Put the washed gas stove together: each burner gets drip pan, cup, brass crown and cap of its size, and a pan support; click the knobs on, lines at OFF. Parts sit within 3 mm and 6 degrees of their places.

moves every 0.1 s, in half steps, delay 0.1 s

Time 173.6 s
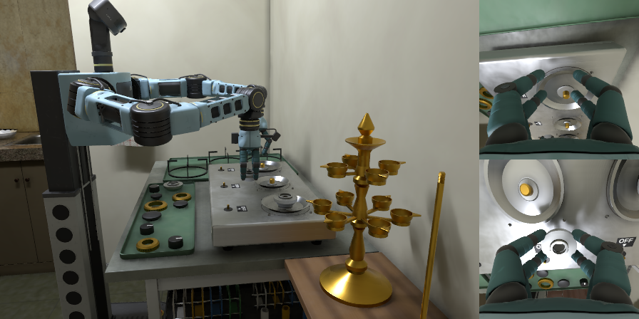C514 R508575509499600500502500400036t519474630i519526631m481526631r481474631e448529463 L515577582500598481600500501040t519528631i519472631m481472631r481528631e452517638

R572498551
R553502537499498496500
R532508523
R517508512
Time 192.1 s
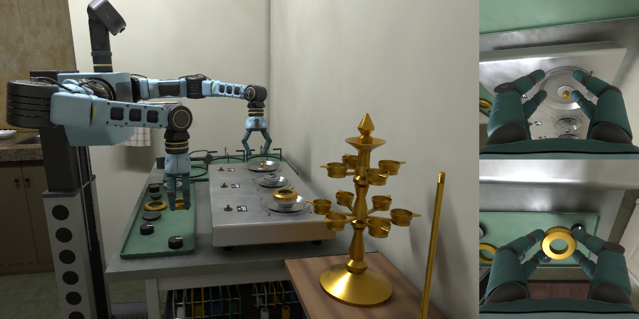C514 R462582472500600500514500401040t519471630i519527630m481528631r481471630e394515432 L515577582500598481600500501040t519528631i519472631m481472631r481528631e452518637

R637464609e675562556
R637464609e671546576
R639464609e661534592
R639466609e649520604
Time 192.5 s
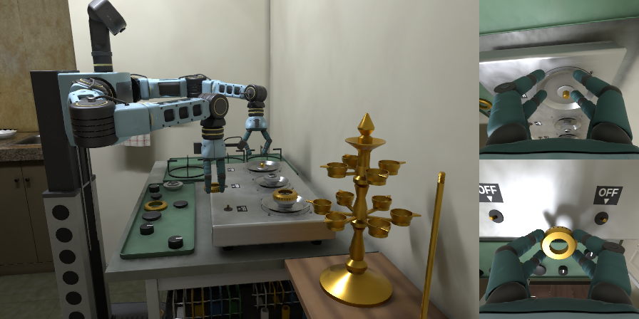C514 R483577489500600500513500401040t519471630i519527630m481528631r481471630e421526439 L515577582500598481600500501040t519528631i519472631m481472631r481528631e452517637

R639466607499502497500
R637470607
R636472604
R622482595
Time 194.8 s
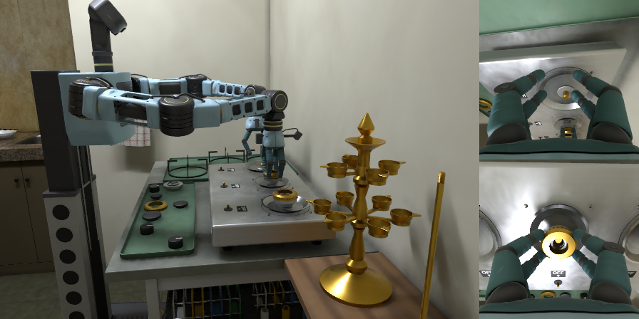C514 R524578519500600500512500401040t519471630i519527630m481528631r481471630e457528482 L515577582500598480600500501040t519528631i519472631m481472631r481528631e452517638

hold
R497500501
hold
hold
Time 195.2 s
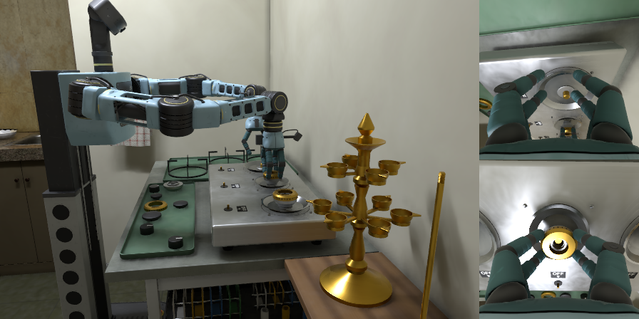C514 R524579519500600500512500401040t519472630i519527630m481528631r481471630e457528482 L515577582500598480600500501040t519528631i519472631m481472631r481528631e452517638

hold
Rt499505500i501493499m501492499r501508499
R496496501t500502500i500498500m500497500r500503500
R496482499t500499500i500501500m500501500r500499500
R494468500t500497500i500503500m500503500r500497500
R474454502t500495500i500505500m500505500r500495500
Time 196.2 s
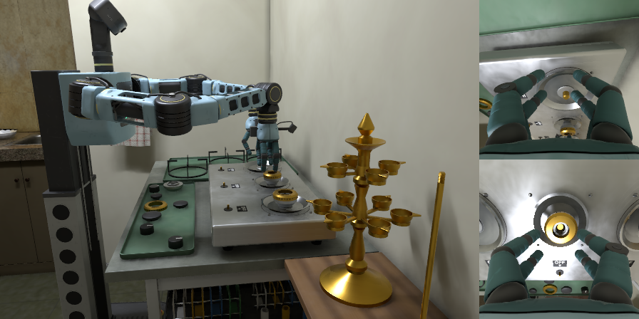C514 R518572520501600500511500401053t519465631i519534631m481535631r481465631e455526476 L515577582500598480600500501040t519528631i519472631m481472631r481528631e452517638

R337524509499524502500
R332530510499526502500
R332532512501528503500
R332534512501528504500
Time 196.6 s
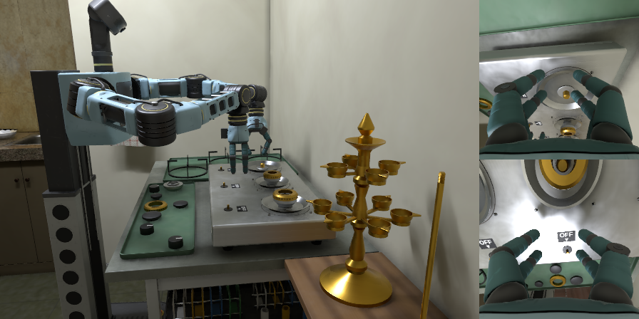C514 R495574521502600500499500400055t519464631i519536631m481536631r481464631e446531462 L515577582500598480600500501040t519528631i519472631m481472631r481528631e452517638

R332536512501528504500
R334544512501526504500
R343554511501522504500
R366562510501516503500
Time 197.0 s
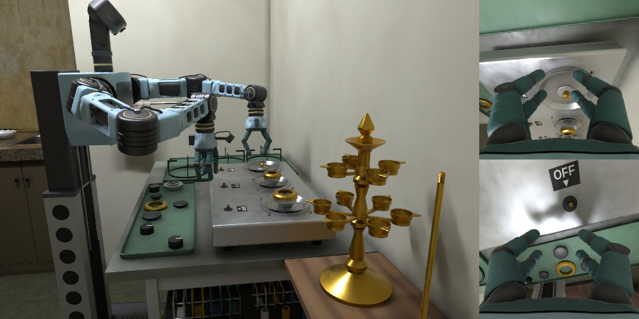C514 R469580522502600500485500401055t519464631i519536631m481536631r481464631e438534453 L515577582500598480600500501040t519528631i519472631m481472631r481528631e452517637

R394568507
R429564506
R459556503499502502500
R478540503
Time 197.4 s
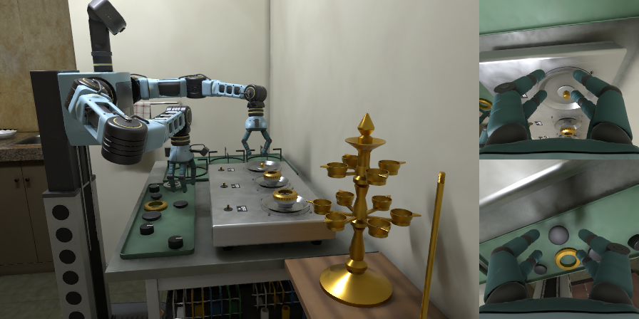C514 R452590523501600500478500403055t519464631i519536631m481536631r481464631e432538449 L515577582500598480600500501040t519528631i519472631m481472631r481528631e452517637

R489526503
hold
hold
hold
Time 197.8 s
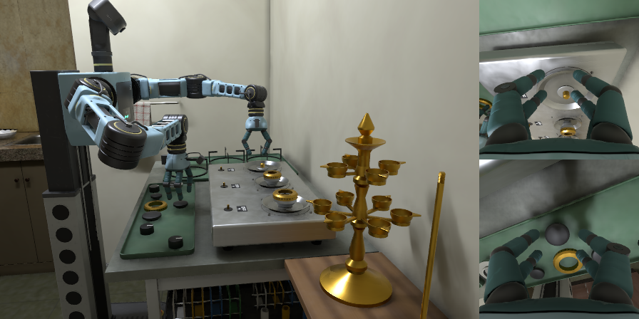C514 R449596523500600500477500403055t519464631i519536631m481536631r481464631e431540449 L515577582500598480600500501040t519528631i519472631m481472631r481528631e452517637

hold
R499516504t500505500i500496500m500496500r500505500
R500532506t500503500i500495500m500495500
R498542506t500504500m500496500
R499542504t500503500i500495500m500495500r500504500
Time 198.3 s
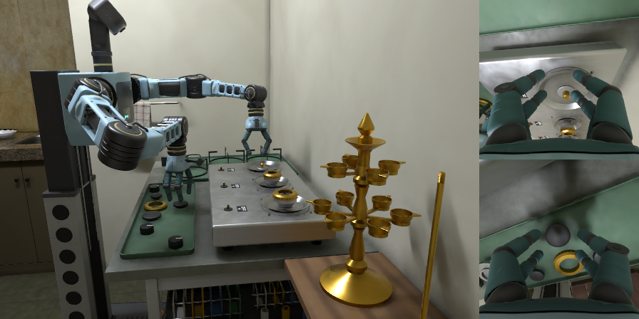C514 R449598524500600500477500403050t519467631i519533631m481533631r481467631e431541450 L515577582500598480600500501040t519528631i519472631m481472631r481528631e452517637

R497532501t500500501i500500501m500499500r500500501
R497522501t500500501i500500501r500500501
R497512501i500501500
R497506501
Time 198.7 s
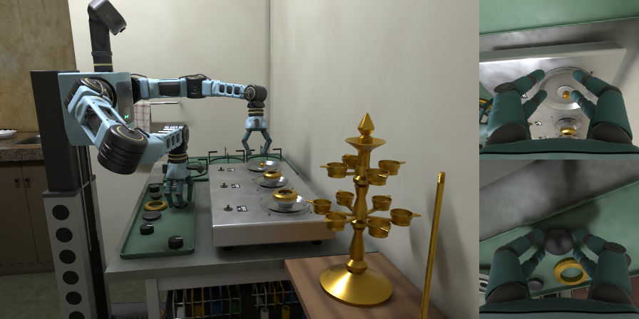C514 R449603524500600500477500403047t519468631i519531631m481531631r481468631e430543450 L515577582500598480600500501040t519528631i519472631m481472631r481528631e452517637

hold
Rr500500499
hold
hold
R497498501500502500500t500513499i500488500m500488500r500512500 L482500498t500512500i500489500m500488500r500512500
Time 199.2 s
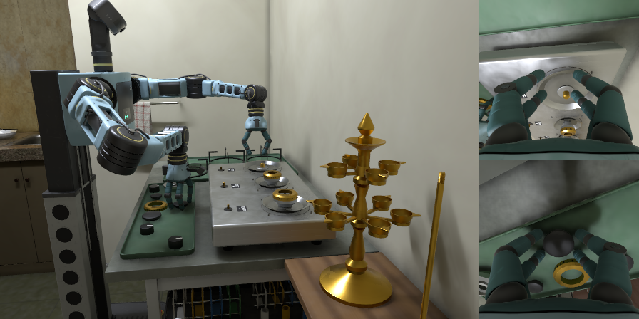C514 R449604524500600500477500403046t519469632i519531631m481531631r481469631e430543450 L515577582500598480600500501040t519528631i519472631m481472631r481528631e452517637

R497498501500504500500 L464502494t500516500i500484500m500484500r500517500
Rt500512499i500488500m500488500r500512500 L436504489502498501500
Rt500501499i500498499m500498499r500501499 L410506485504496499500
R497500501500502500500t499504498i500493497m500493497r500505498 L382508480506494500500
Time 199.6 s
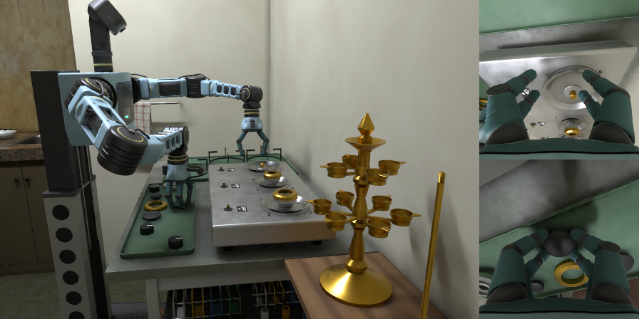C514 R449604524500600500476500403031t519477632i519525632m481524632r481476632e430543450 L509577581501598481600500501068t519543631i519458631m481458631r481542631e451517641

R498498499t499507497i500487495m500488495r500510496 L363510476508490501500m500498500r500501500
R500490500t500507498i500490497m500490497r500509497 L347512472512488502500
R500478500t500505499i500493498m500493498r500507498 L341514472513488504500
R505454497 L339514472513486504500
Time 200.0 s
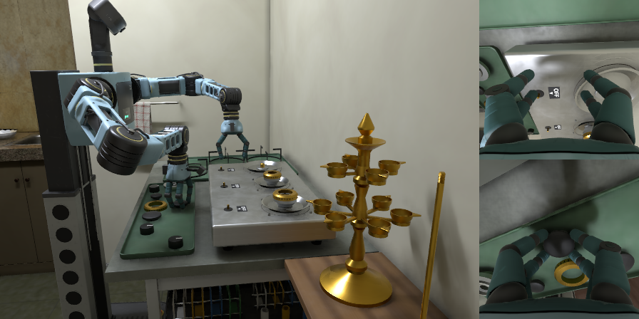C514 R449604524500600500475500403030t519477631i519523631m481523631r481476631e430543450 L489579577502599486600499507071t519544631i519456631m481456631r481544631e448515649

R511432491 L339514472513486504500
R535410476t500506498m500492498 L339514472513486504500e505484485
R562398459t500507498i500491498m500491498r500509498e501446479 L339516472513486504500e512488470
R589404441i500489497m500489497r500510497 L341526472513488504500
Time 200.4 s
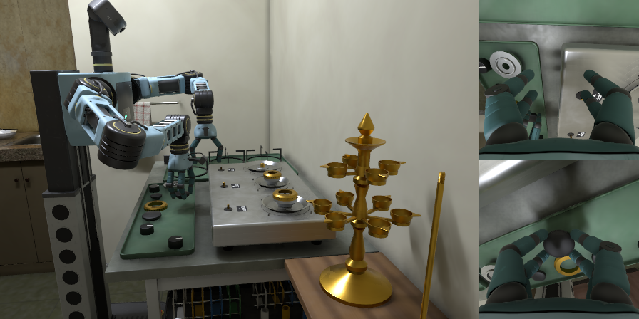C514 R452593522500600500475500403031t519477631i519524631m481524631r481476631e431540449 L464581572502600493599499514071t519544631i519456631m481456631r481544631e447513650

R608418428t499507498r500511497 L346536474511490504500
R619438420 L370548478
R627450416500498500500r500510497 L398556483506496502500
R630458414 L432556490
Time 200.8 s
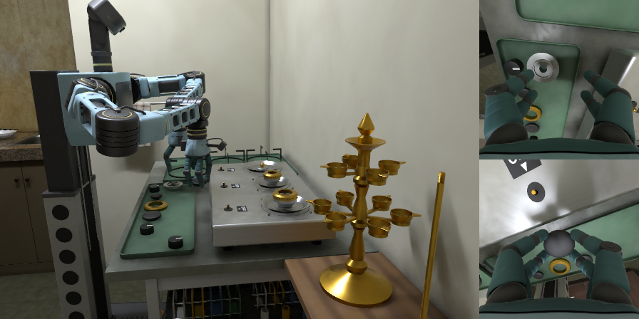C514 R469581511500600500475500403030t519477631i519524631m481524631r481477631e430532446 L442587568501600499598499519071t519544631i519456631m481456631r481544631e450513643

R630462414 L460550495
R630464414 L479538499
R630464413 L489524501
R630464413 L495514503
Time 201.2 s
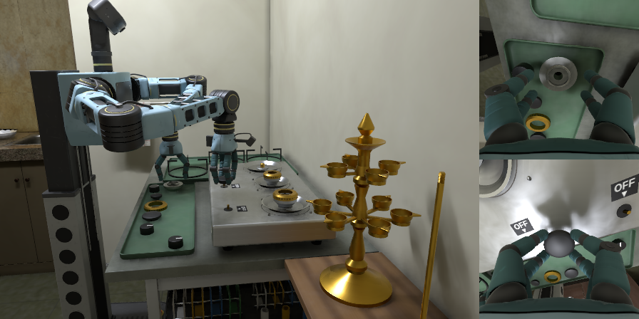C514 R490575498499600501476500403030t519477631i519524631m481524631r481477631e433530447 L436595567500600501598499520071t519544631i519456631m481456631r481544631e452518638

R630466413499498497500
R630468413
R629472416
R616482425
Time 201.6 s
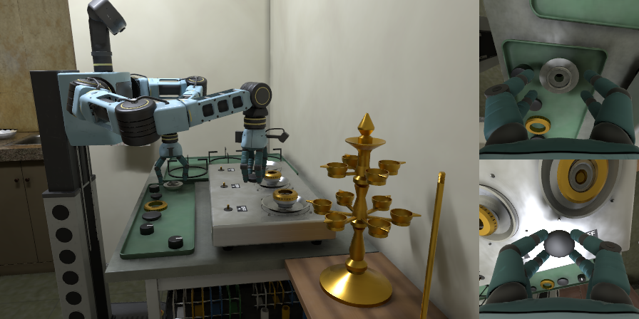C514 R511570484499600502477501403030t519477631i519524631m481524631r481477631e440527453 L436596567500600500598500520071t519544631i519456631m481456631r481544631e452519638

R597494435
R568508453
R544518468
R523522482
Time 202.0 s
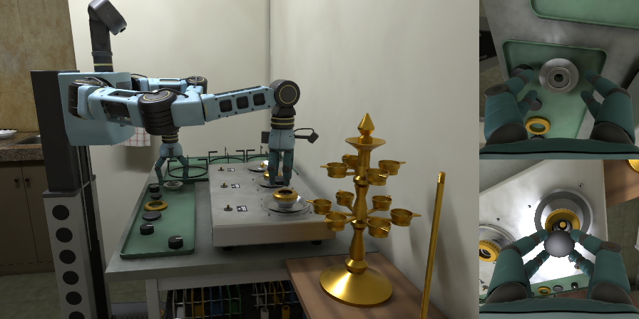C514 R527570474499600502477502403030t519477631i519524631m481524631r481477631e450523465 L436596567500600500598500520071t519544631i519456631m481456631r481544631e452519638

R509518492
hold
R499504502
hold
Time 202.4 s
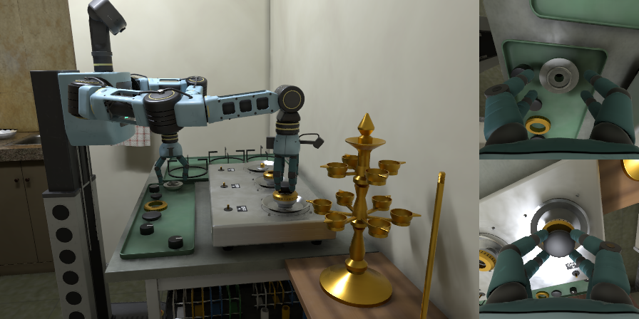C514 R529572473500600501477501403030t519477631i519524631m481524631r481477631e452523469 L436596567500600500598500520071t519544631i519456631m481456631r481544631e452519638

hold
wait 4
R494496504 L499500504
L498500506
hold
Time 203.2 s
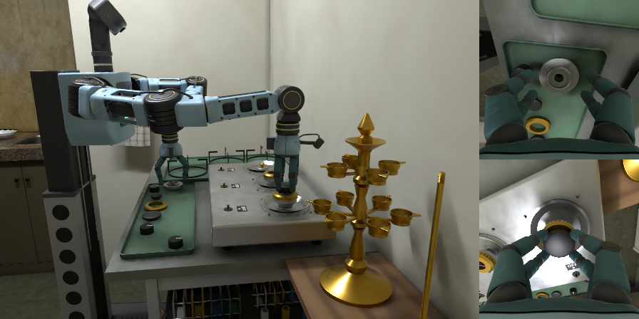C514 R529573473500600500477500403030t519477631i519524631m481524631r481477631e452524469 L436596567500600500598500520071t519544631i519456631m481456631r481544631e452519638

R495496503
hold
hold
R495504503499498497500 L496512501
R492510504 L496526501
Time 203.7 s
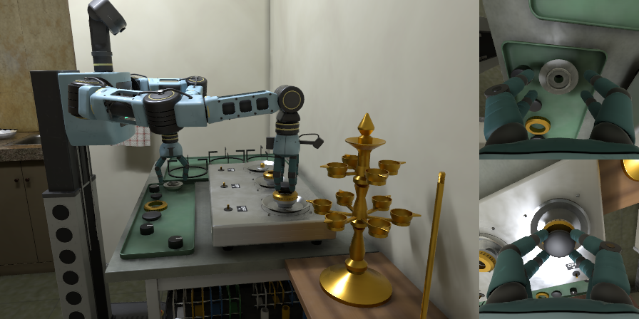C514 R529573473500600500477500403030t519477631i519524631m481524631r481477631e452524469 L436596567500600500598500520071t519544631i519456631m481456631r481544631e452519638

R492514504 L496534501499500502500
R493514502 L497534501
R495510503 L497526501
R497506503 L497518501
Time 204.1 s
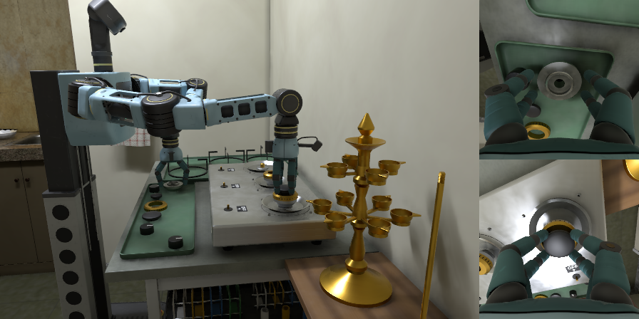C514 R529575473501600500478500403030t519477631i519524631m481524631r481477631e451525467 L435601567499600500598501520071t519544631i519456631m481456631r481544631e452522637

L497510501
hold
hold
Rt500507498i499488496m499488496r499510497
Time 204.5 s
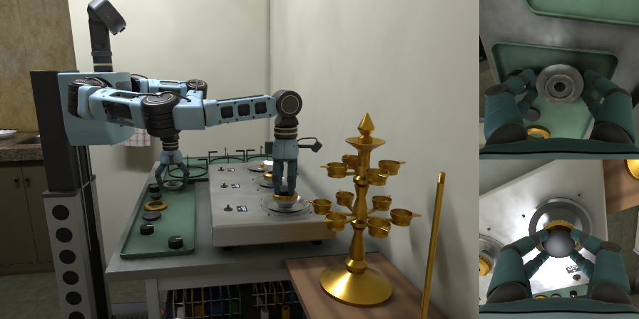C514 R529575473501600500478500403030t519477630i519524631m481524631r481477630e451525468 L435603567499600500598501520071t519544631i519456631m481456631r481544631e452523637

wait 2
Rt500503500i500494499m500494499r500505499 L497500501500498500500t500488500i500511500m500511500r500489500
R497496501t499500500i500500501m500500501r500500501 L497500501500496500500i500512500
R497482501t500498500i500502500m500502500r500498500 Lt500489500i500511500m500511500r500489500
R493468502t500496500i500504500m500504500r500496500 Lt500500499i500501500m500501500r500499500
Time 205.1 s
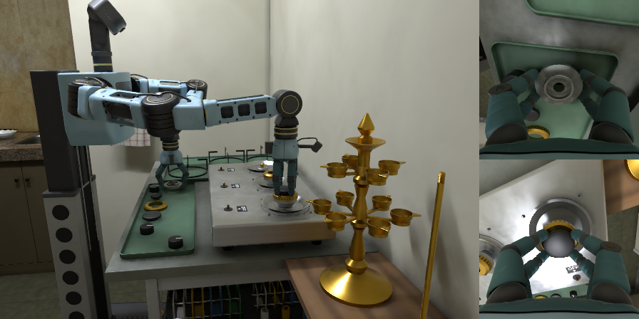C514 R529575473501600500478500403032t518477631i519525631m481525631r481476631e451525468 L435603567499600500598501521057t519536631i519463631m481462631r481537631e452523637

R470458501t500493500i500506499m500506499r500494499 Lt500497499i500506499m500507499r500495499
R445460501i500505500m500505500r500494500 L497498501t500493499i500512498m500513498r500490498
R437472498 L499490502r500489498
R442488498 L501478504e499482508
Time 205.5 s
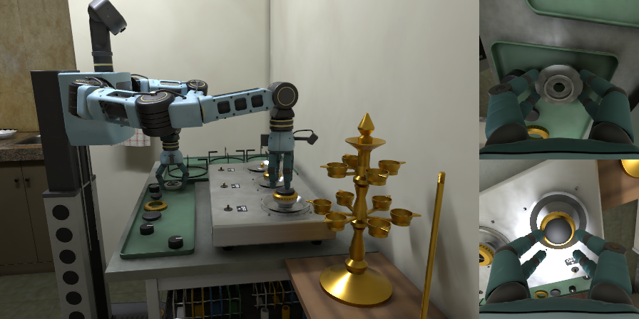C514 R524570473501600500478500403044t519470631i519530631m481530631r481470630e449524464 L435603567499600500598501521055t519536631i519464631m481463631r481536631e452523637

R460498499 L510462520i500510499r500489499e494468523
R477504501 L523450539501496498500
R489506503499500502500 L542442571500490500500
L560440600500484500500
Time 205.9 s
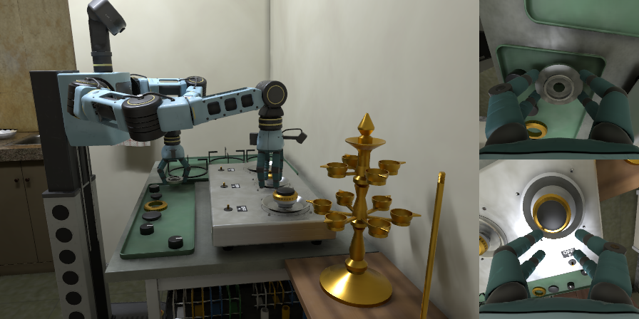C514 R519570472501600500478500403045t518469631i519531631m481531631r481469631e444525457 L437597570500600500597500522055t519536631i519464631m481463631r481536631e451520640

L574446621500476500500
L579454631500470500500
L582460635501466498500
L583462637501462498500
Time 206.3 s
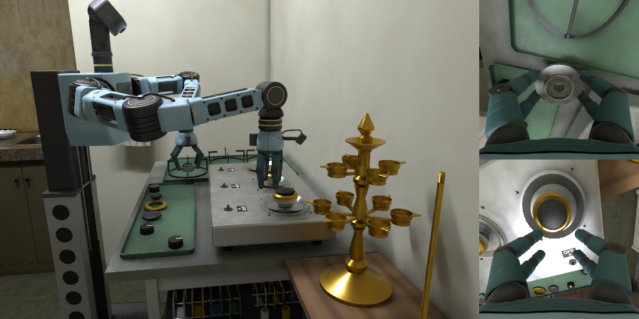C514 R518570473501600499478500402045t518469631i519531631m481531631r481469631e443526456 L449589588499600499594501534055t519536631i519464631m481463631r481536631e442514659

L585464638503460499500e410488586
L584464640502458501500e419492566
L584466640502458501500e428490552
L584466640502456501500
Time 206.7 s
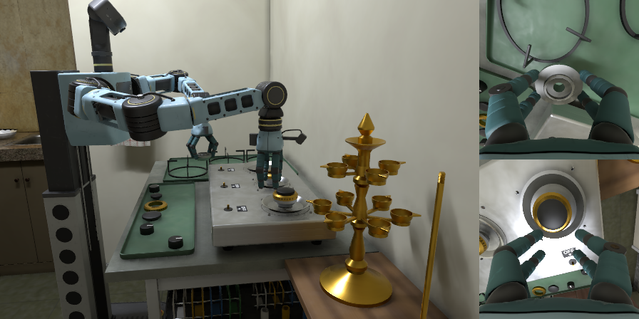C514 R518570473501600500478500402045t518469631i519531631m481531631r481469631e443525456 L462584609500600499584501553055t519536631i519464631m481463631r481536631e427512674

L585464638503458499500
L585464638503460499500
L585464638503462499500
L583466637503466499500
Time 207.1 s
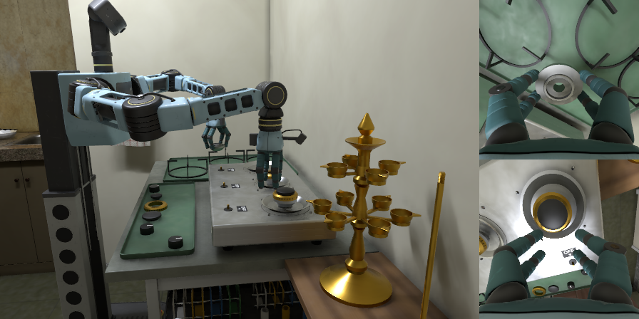C514 R518570473501600499478500402045t518469631i519531631m481531631r481469631e443526456 L475579630499600499571501571055t519536631i519464631m481463631r481536631e418512679

L575470624503472499500
L563476607503478499500
L549484582
L535490560
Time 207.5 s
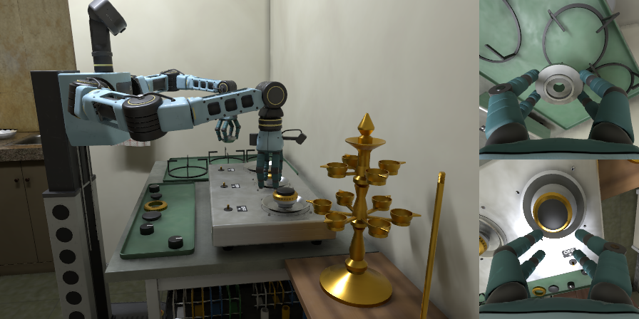C514 R518570473501600499478500402045t518469631i519531631m481531631r481469631e443526456 L487574649499600499559501580055t519536631i519464631m481463631r481536631e417512680

L522498537
L510502520
L503504509
hold
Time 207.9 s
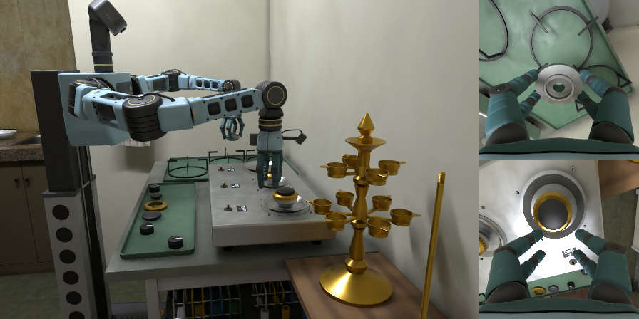C514 R518570473501600499478500402045t518469631i519531631m481531631r481469631e443526456 L491574655500600500558500581055t519536631i519464631m481463631r481536631e418512680

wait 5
R499498497 L499496497
hold
hold
hold
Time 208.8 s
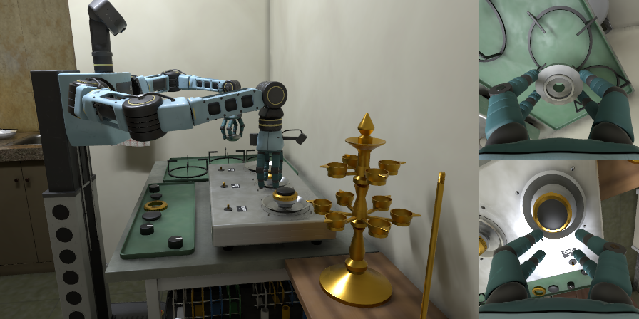C514 R519570473501600499478500402045t518469631i519531631m481531631r481469631e444526457 L491574656500600500558500581055t519536631i519464631m481463631r481536631e418512679

R496500499
L496498499
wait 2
B499501494
B498503483
B497505471
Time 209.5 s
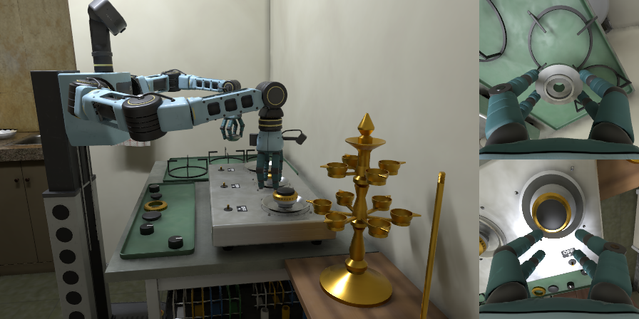C514 R518570472501600499477499403045t518469631i519531631m481531631r481469631e443526456 L491574655500600500558500581055t519536631i519464631m481463631r481536631e418512679

B496506459
B495508449
B495510440
B494511432
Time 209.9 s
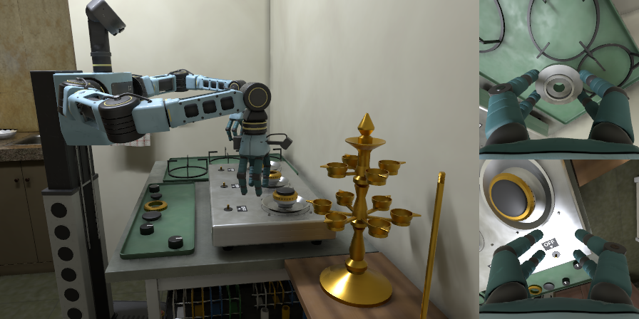C514 R506570458500600499467499406045t518469631i519531631m481531631r481469631e429526451 L500574644500600500567500574055t519536631i519464631m481463631r481536631e430512676

B493512426
B493513422
B493513420
B493513420
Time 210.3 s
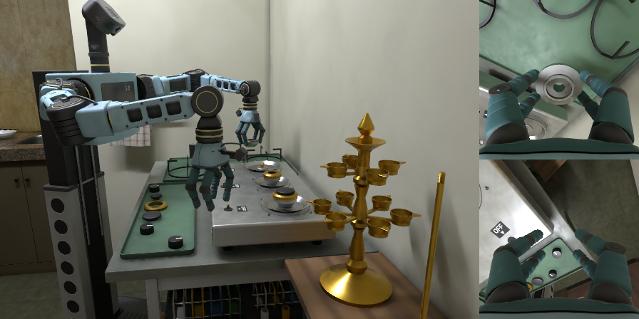C514 R479570437500600499447500415045t518469631i519531631m481531631r481469631e402526447 L512574620500600500581500558055t519536631i519464631m481463631r481536631e450512666

B493513422
B493512426
B494511431
B495510438
